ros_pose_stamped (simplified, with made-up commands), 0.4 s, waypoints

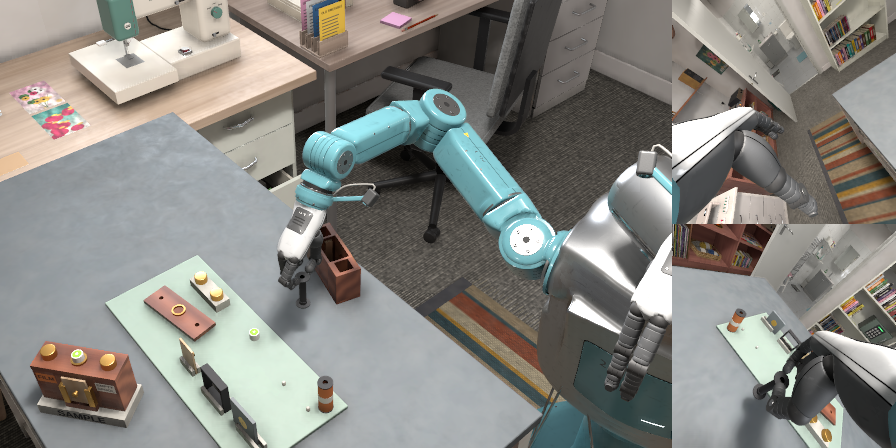R 414 -534 132, 1 1 -100, 100 0 1, 10, tips 18 29 107, 18 63 108, 6 45 64. L 509 7 438, 0 0 -100, -100 0 0, 96, tips 15 12 123, 21 -106 124, 4 -106 125. Base. Camera 1093 50 1048, -60 -45 -66, -60 80 -1
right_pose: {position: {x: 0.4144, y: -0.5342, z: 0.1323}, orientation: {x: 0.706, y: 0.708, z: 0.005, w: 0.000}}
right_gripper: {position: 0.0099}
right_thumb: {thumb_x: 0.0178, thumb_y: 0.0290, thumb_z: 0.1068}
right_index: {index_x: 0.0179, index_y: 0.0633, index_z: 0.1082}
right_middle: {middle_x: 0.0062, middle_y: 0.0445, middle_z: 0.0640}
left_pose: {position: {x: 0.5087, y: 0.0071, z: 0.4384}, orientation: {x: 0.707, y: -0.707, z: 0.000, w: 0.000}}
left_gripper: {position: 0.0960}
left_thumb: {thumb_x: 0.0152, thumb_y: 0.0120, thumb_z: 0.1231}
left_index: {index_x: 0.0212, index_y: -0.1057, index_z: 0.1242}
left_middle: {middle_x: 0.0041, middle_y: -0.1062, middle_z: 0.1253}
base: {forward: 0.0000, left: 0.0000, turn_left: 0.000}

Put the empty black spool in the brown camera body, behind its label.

right_pose: {position: {x: 0.2697, y: -0.6083, z: 0.1525}, orientation: {x: 0.706, y: 0.708, z: 0.002, w: -0.002}}
right_gripper: {position: 0.0000}
right_thumb: {thumb_x: 0.0172, thumb_y: 0.0318, thumb_z: 0.1047}
right_index: {index_x: 0.0187, index_y: 0.0583, index_z: 0.1060}
right_middle: {middle_x: 0.0062, middle_y: 0.0446, middle_z: 0.0639}
left_pose: {position: {x: 0.5089, y: 0.0071, z: 0.4383}, orientation: {x: 0.707, y: -0.707, z: 0.000, w: 0.000}}
